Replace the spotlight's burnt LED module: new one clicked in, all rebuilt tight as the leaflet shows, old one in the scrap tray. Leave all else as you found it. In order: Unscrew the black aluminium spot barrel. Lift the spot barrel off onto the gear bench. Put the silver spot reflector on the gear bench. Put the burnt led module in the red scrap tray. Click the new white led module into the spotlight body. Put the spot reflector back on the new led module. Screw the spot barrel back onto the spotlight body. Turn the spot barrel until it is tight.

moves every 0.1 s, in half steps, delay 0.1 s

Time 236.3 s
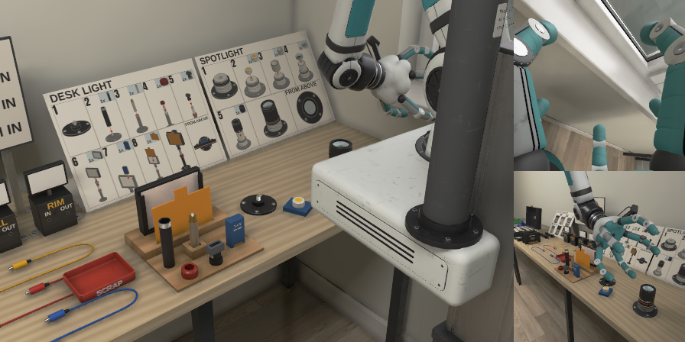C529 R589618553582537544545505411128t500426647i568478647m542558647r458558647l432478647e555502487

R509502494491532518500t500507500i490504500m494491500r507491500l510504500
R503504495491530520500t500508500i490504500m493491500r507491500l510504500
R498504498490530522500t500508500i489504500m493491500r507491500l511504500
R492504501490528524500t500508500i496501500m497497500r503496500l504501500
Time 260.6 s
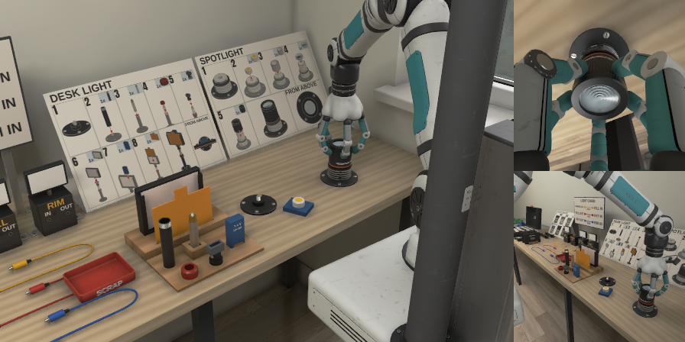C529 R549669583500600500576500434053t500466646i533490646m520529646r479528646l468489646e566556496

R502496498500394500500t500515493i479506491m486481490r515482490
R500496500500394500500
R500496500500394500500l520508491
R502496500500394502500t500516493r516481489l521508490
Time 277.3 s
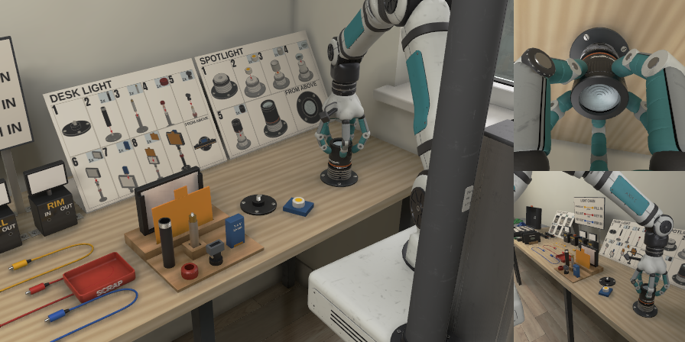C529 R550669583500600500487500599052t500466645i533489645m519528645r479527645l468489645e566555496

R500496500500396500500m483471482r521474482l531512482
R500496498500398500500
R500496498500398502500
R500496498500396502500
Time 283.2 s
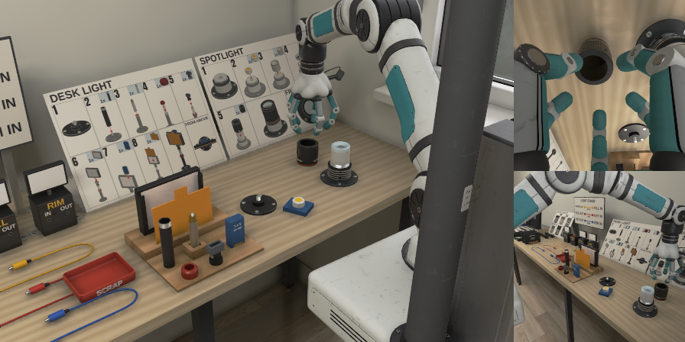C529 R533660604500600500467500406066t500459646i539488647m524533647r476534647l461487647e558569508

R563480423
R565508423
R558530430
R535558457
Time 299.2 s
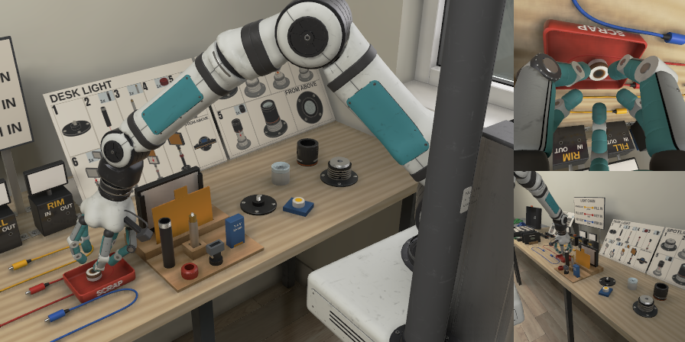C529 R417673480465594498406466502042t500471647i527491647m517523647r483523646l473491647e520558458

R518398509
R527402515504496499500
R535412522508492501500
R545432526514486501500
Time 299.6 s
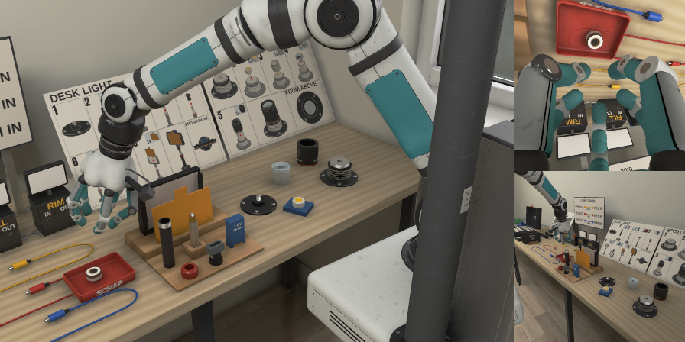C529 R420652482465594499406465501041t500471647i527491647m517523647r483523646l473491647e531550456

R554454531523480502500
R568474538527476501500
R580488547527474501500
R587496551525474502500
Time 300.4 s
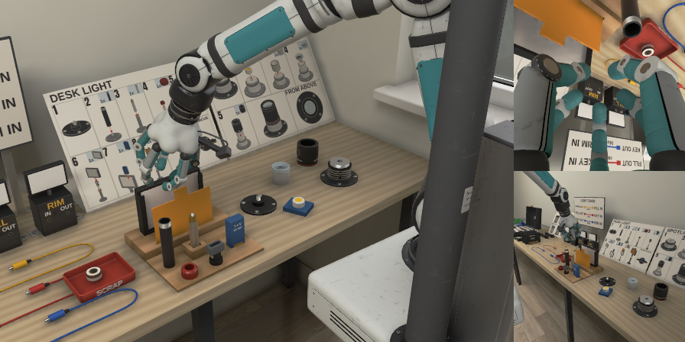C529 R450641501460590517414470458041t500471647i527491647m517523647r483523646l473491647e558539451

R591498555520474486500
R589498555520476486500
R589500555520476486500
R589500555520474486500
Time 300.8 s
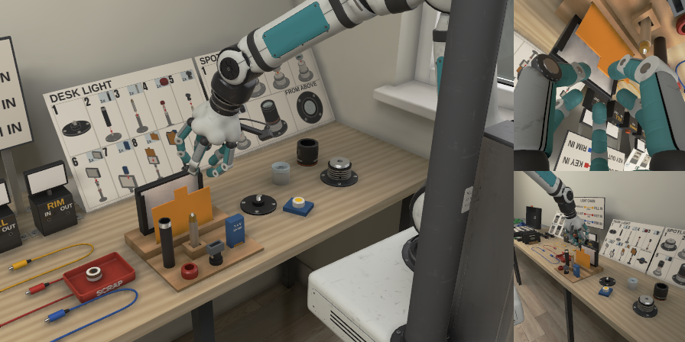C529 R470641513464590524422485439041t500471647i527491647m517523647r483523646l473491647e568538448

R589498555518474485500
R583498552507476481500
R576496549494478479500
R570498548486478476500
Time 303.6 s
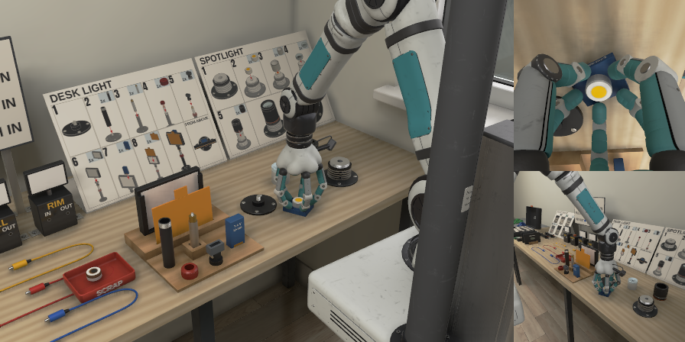C529 R520685545500600500467500406041t500471647i527491647m517523647r483523646l473491647e554549482

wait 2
Rt500504500i496502500m497497500r502498500l503501500
Rt500507500i492503500m495494500r504495500l507502500
Rt500510500i490504500m493492500r506492500l509503500
Rt500505500i494502499m496495499r506492500l505502500
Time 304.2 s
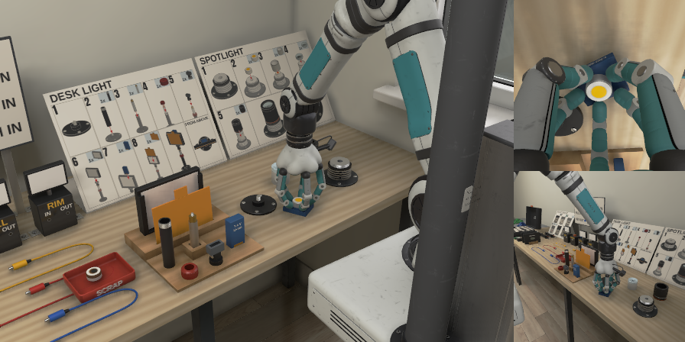C529 R520685545500600500467500406032t500477647i523493647m514519647r486520647l477493647e554549482

Rt500503500i494502499m498497499r503496500l505502500
Rt500506497i491503495m494492495r504494496l508503496
Rt500515492i479507488m487482488r511484488l520506488
Rt500522487i470510479m482475480r517476480l529509480
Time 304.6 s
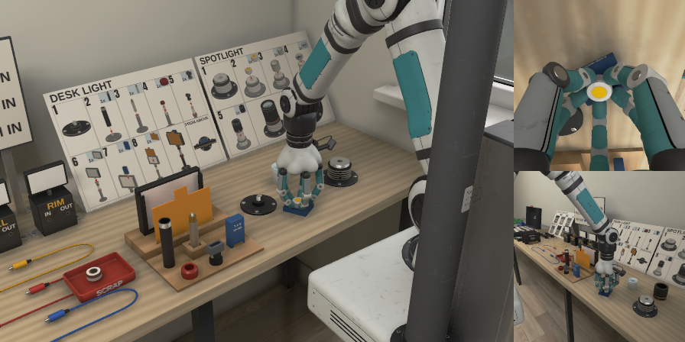C529 R520685545500600500467500406025t500480647i519494647m512517647r488517647l480494647e554549482

R502498500t500520488i472509481m483476482r516478482l527509482
R502490500m483477482
R502480500l526509482
R502466502m483477481r517478482
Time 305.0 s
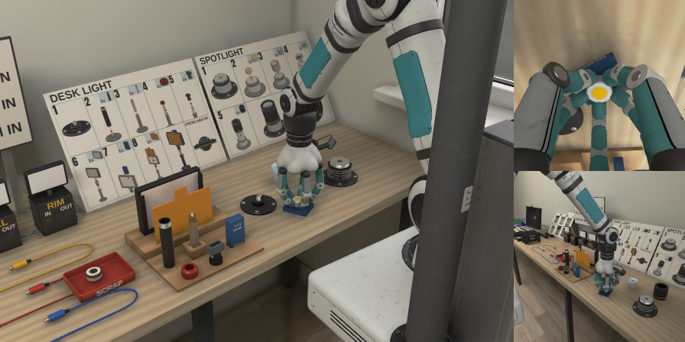C529 R520683545501600500467500406024t500481646i518494647m512516647r488516646l481494647e554549482

R505454505
R518440519t500520488i472509481m482476481l527509482
R529434535
R542448553
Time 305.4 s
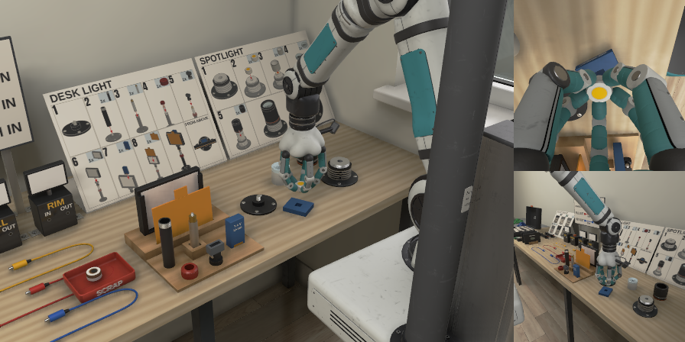C529 R523673548500600500467500406023t500481646i518494647m512516647r488516646l481494646e557546477

R553468568
R558486575
R560494574
R560498574
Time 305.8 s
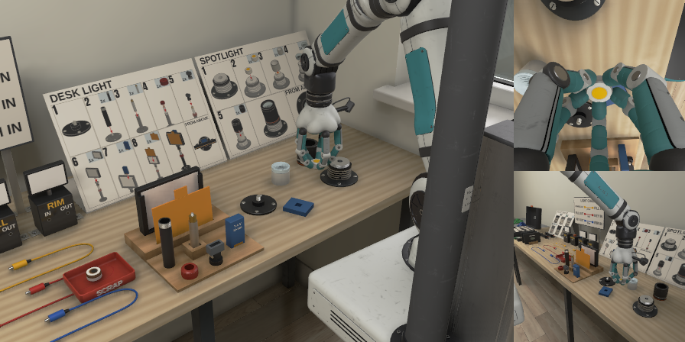C529 R534667562500600499467499406023t500481646i518494647m512516647r488516646l481494646e561547481

R560500574
R555508569
R548516560
R534520541
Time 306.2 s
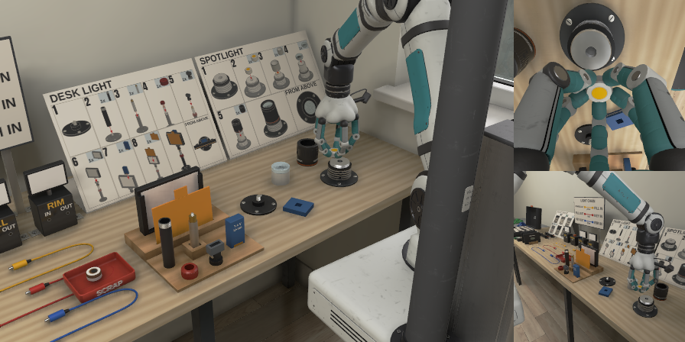C529 R546668578500600499467499406023t500481646i518494647m512516647r488516646l481494646e564553492

R518520521
R507510507
hold
R502498498
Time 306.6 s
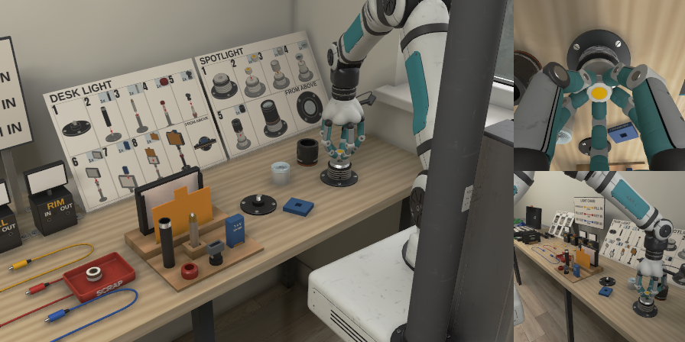C529 R550672583500600499467500406023t500481646i518494647m512516647r488516646l481494646e565556497

hold
R500500498
R500504500m482477482r518479482l527509481
R500508500
R502508500
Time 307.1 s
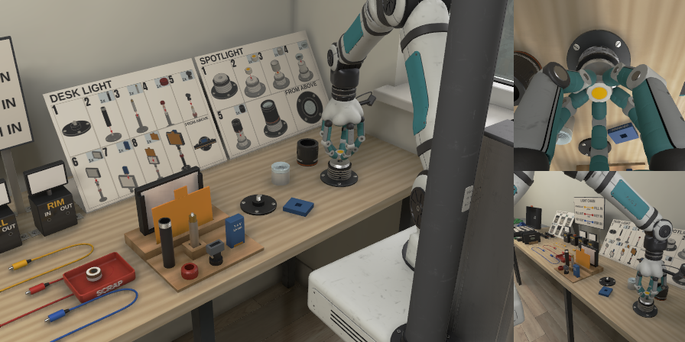C529 R550672583501600500467500406023t500481646i518494647m512516647r488516646l481494646e565557497

R502508498
R502510498
R502512498
R502514498i471509480m481476481r518478481l527508481
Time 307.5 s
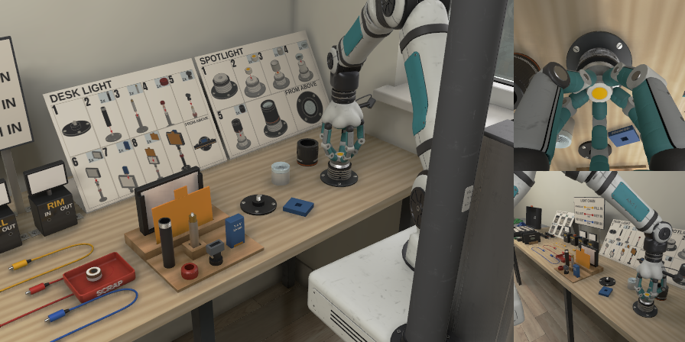C529 R550674583500600500467500406023t500481646i518494647m512516647r488517646l481494646e565557498

R502518498
R502522498
R502522498
R502518498t500521487i470509479m481475479r517476481l528509480
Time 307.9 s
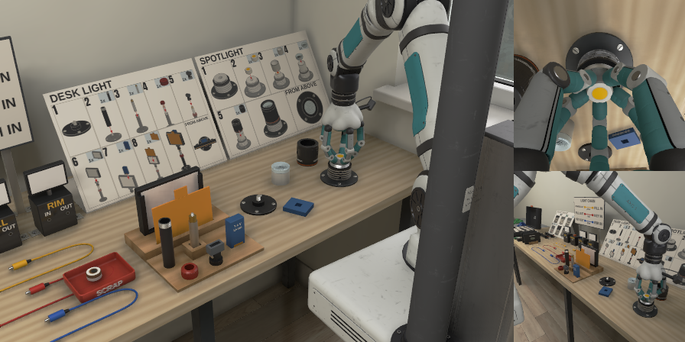C529 R550675583500600500467500406023t500481646i518494646m512516646r488517646l481494646e565558499

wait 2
R502514498t500511494i484505491m490486491r510487491l516505491
R502512498t500500501i500500501m500500501r501500500l501500500
R502508498t500499500i501500500m500501500r500501500l499500500
R502506498
R502504498t500499499i500500499m500500499r500500499l500500499
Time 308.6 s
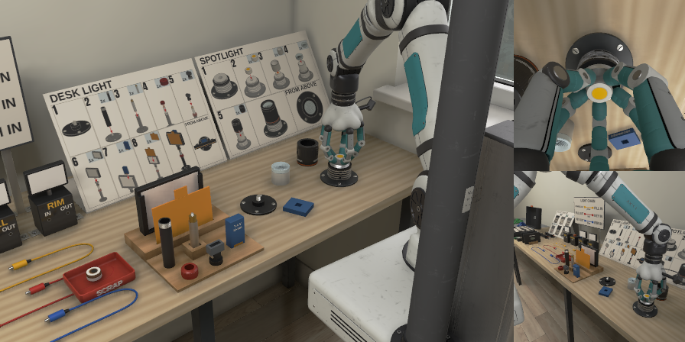C529 R550675583501600500467500406027t500480647i520494647m513518647r487518647l479494647e565558499

R502500498i501499500m501500500
R502496498t500495500i505498500m503504500r497503500l496498500
R502488498t500490500i510496500m505507500r495507500l491497500
R502470498t500488500i512496500m507510500r493510500l488496500
R496454499t500489500i511496500m507509500r493510500l489496500
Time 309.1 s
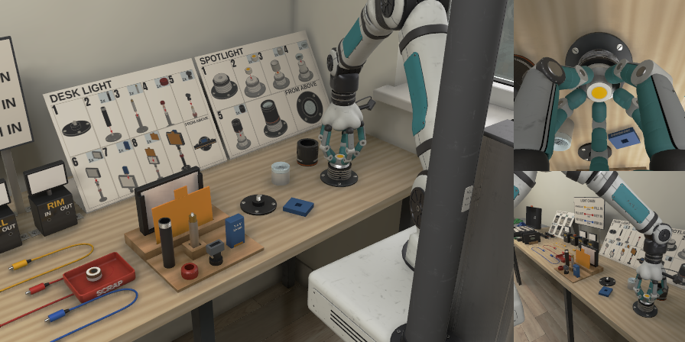C529 R550675583501600500467500406036t500474646i524492646m515521646r484521646l476492646e565557498

R467448496t500492500i508497500m505507500l492497500
R436456493
R413472489
R403488489
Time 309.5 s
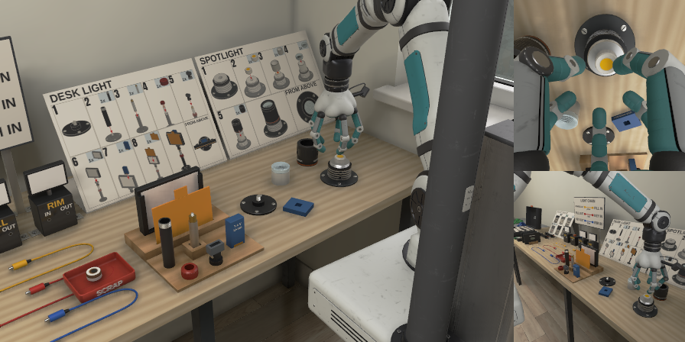C529 R543665582501600500467500406059t500462646i535488646m522530646r478530646l465488646e563555494

R400500488
R404508489500498502500
R415524491
R431540492
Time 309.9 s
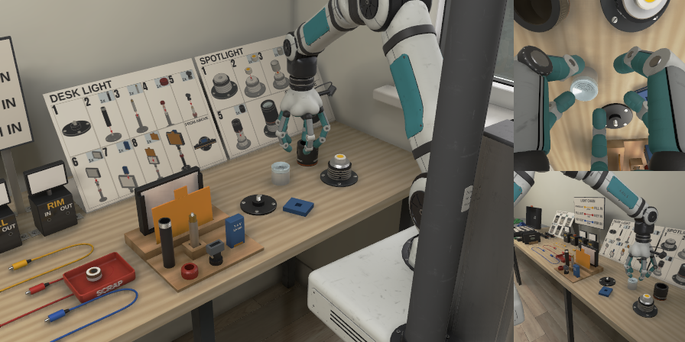C529 R521665580501600500467500405060t500462646i536488646m523531647r477531646l464488646e555557495

R458542495
R485534497
R500518498
hold
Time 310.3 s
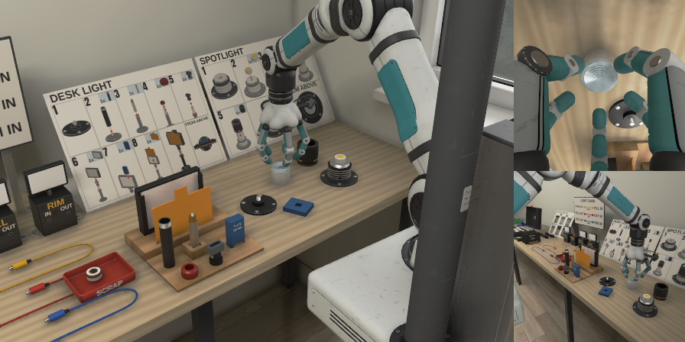C529 R511673579500600500468500405060t500462646i536488646m523531647r477531646l464488646e549562498

R502498500
hold
R502500500
R502510498
R502522498
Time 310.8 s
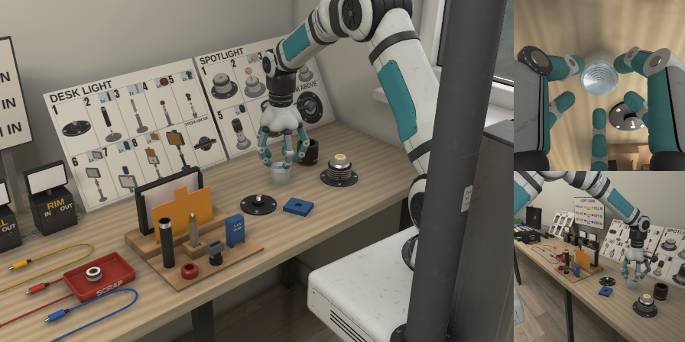C529 R511674579500600500468500405060t500462646i536488646m523531647r477531646l464488646e549562498

R502534498
R502540500
R502536500
R502524500
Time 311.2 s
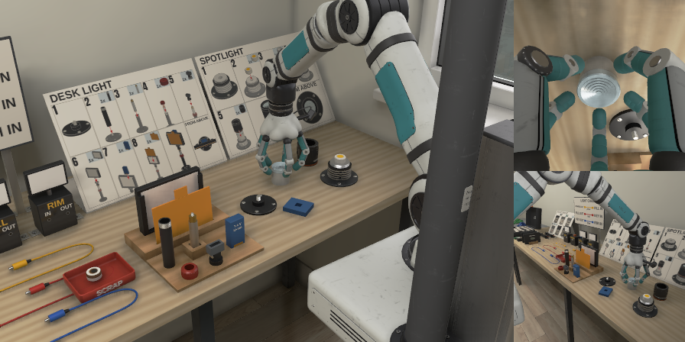C529 R511681579500600500468500405060t500462646i536488646m523531647r477531646l464488646e548565501

R502512498
hold
hold
hold
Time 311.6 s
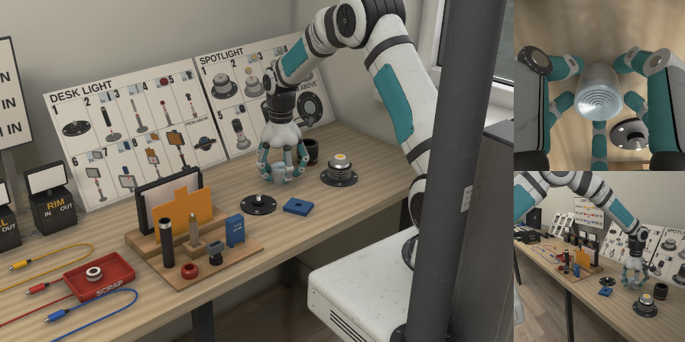C529 R511685579500600500468500405060t500462646i536488646m523531647r477531646l464488646e547566502

hold
Rt500501500i499501500m499499500
Rt500504500i495502500m497496500r502497500l504501500
Rt500508500i492503500m495493500r504494500l507502500
Rt500510500i494502500m496495500r506492500l510503500
Rt500504500i495502500m497496500r502497500l504501500
Rt500504500i496501500m497496500r503497500l504501500
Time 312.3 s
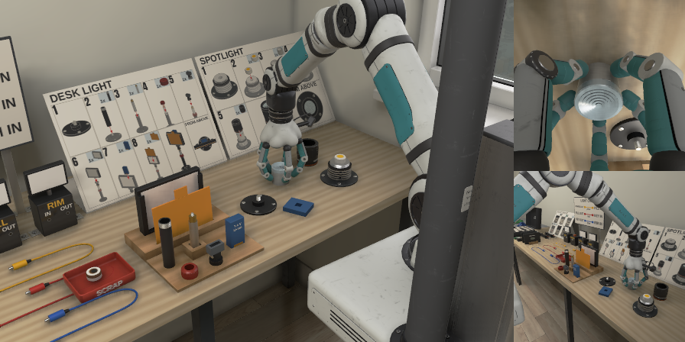C529 R511684579500600500468500405047t500469646i530490647m519525647r481526646l470490646e547566502

Rt500503499i496501498m497496498r503496498l503501499
Rt500509496i489504495m492490494r508489495l511504495
Rt500514494i482506491m488484490r512483491l518506491
Rt500515493i481506490m488483490r512483490l519507490
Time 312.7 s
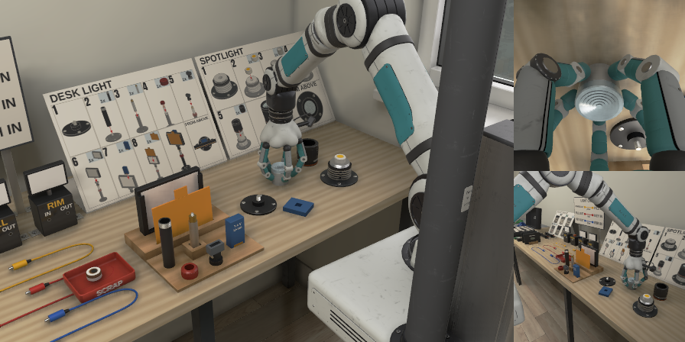C529 R511685579500600500468500405042t500472646i527491646m517523646r482524646l473491646e547566502

R502496500i482506491
R502482500
R502466500l518506491
R502444498r512484491
R504428499
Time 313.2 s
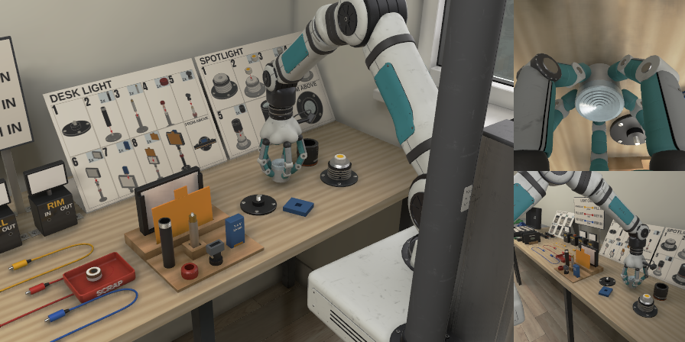C529 R511681579500600500468500405042t500472646i527492646m517523646r482524646l473491645e548565501

R525420502
R552426505
R578448506
R595474507
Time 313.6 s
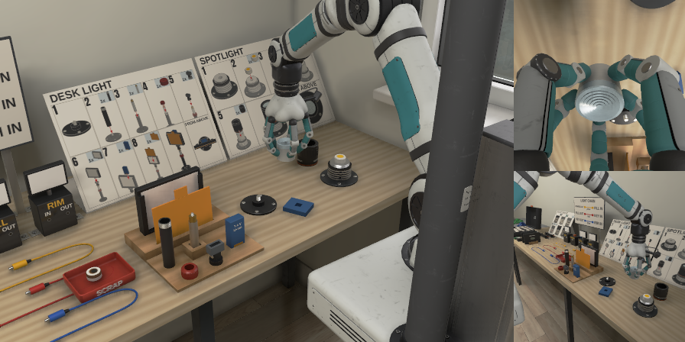C529 R516665580500600500468500405042t500472646i527492646m517523646r482524646l473491645e553558495

R603492508
R601498510
R591504508
R576510506
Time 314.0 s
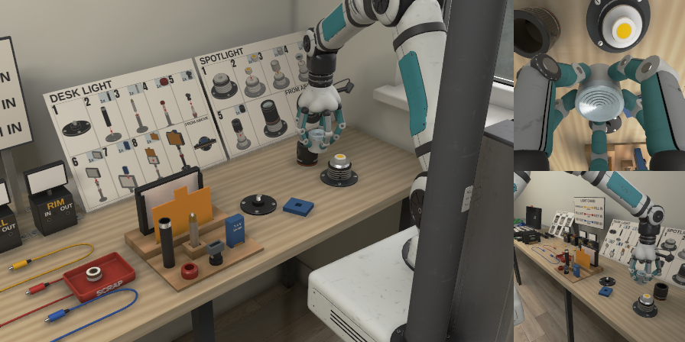C529 R537662581500600500468500405042t500472646i527492646m517523646r482524646l473491645e562554493

R551516503500502498500
R531518501
R512510500
hold
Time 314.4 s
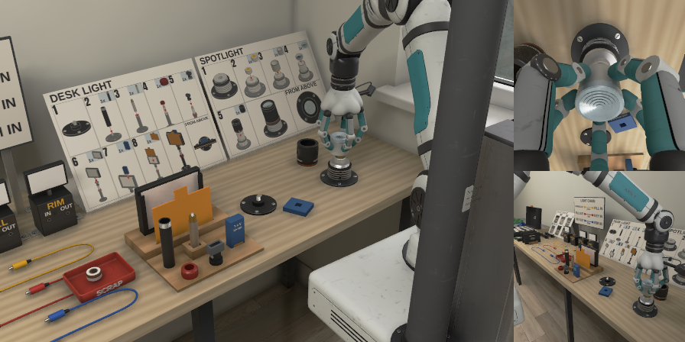C529 R549666582500600500467500406042t500472646i527492646m517523646r482524646l473491645e566555495

Ri482505491m487484490
hold
R502500498
R502510500
R502520500
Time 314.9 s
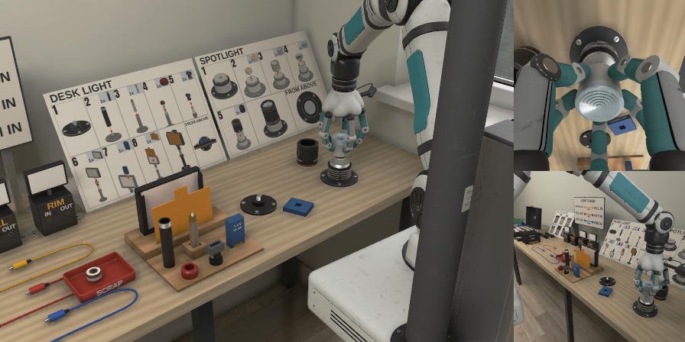C529 R550666583500600500467500406042t500472646i527491646m517523646r482524646l473491645e566555495

R500522500
R500520498
R502516498
R502510498
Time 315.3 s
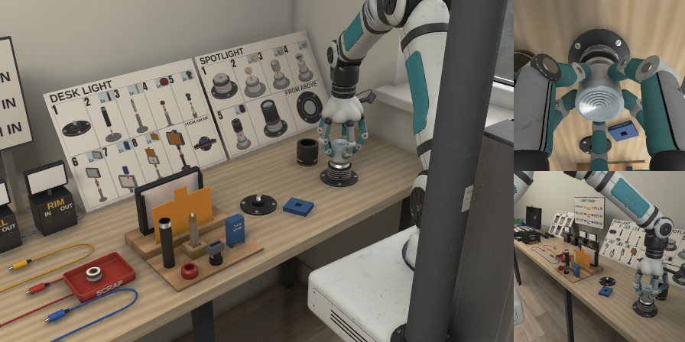C529 R550671583500600500467500406042t500472646i527491646m517523646r482524646l473491645e565556497

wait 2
Rt500507497i491502496m493492496r507492496l509503496
Rt500501500i499500500m500499500r500499500l501500500
Rt500499500i501500500m500501500r499500500l499500500
Rr499500500
Rt500499500m500500499r500501500l499500500
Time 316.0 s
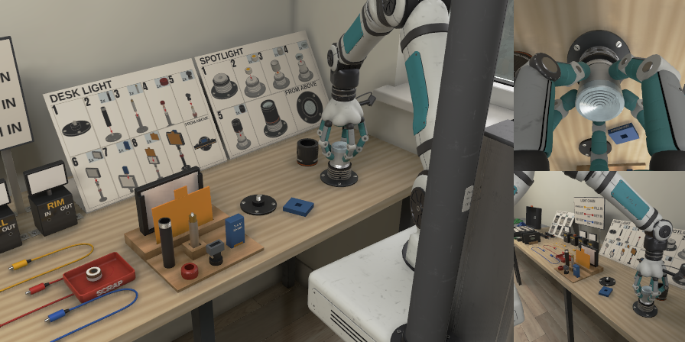C529 R550672583500600500467500406045t500470646i529491646m518525646r481525646l472490646e565557497

Ri501500500m500501500r500501500
R502496500t500495500i505498500m503504500r498504500l495498500
R502490500t500489500i510496500m506508500r495507500l491497500
R500474498t500488500i512496500m507509500r494509500l489497501
R500456498i508497500
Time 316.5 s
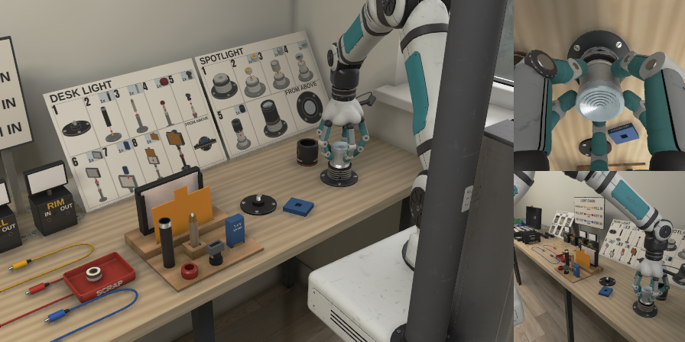C529 R550672583500600500467500406055t500464646i533489646m521529646r479529646l467489646e565557497

R500434500
R498422502
R480430524
R458450550
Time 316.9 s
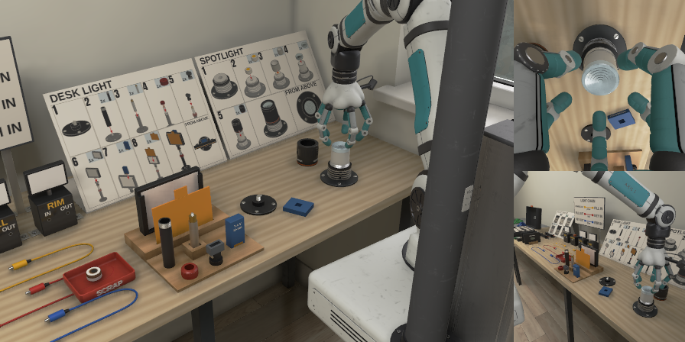C529 R549659583500600500467500406071t500456646i541487646m526535646r475535646l460487647e566553492

R445476567
R442498572
R447522567
R453544557
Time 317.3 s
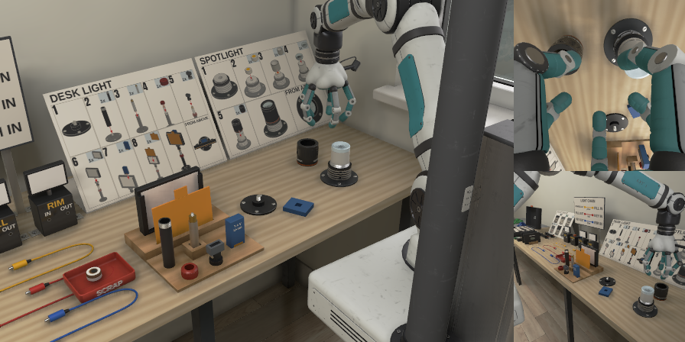C529 R539653597501600499467500406071t500456646i541486646m526535646r474535646l459487647e561561502

R468562538
R482568522502498502500
R491556508
R498536502
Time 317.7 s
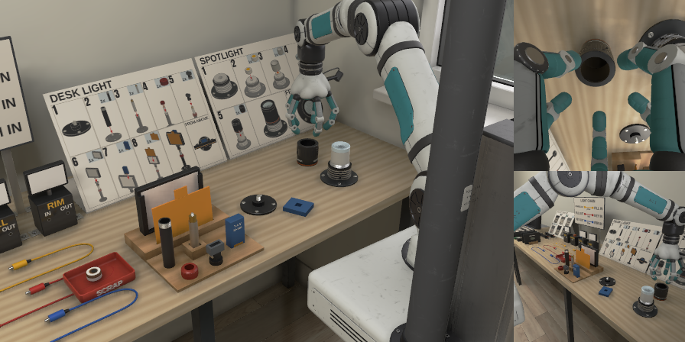C529 R531665606501600499467499405071t500456646i541486646m526535646r474535646l459487647e557574512

R502516500
R502504500
hold
hold
